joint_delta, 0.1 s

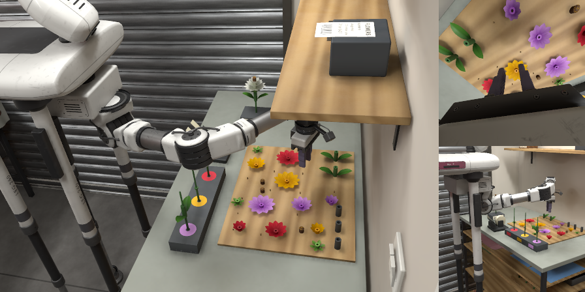R joints 31 100 -90 78 -80 93 -113, 829 86 132, -1 0 -100, -34 -94 0, 29. Torso joints 636. Base. Camera 910 -976 997, -26 76 -60, 96 25 -10

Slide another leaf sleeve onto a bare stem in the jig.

R400479484356478493360500 B500500500
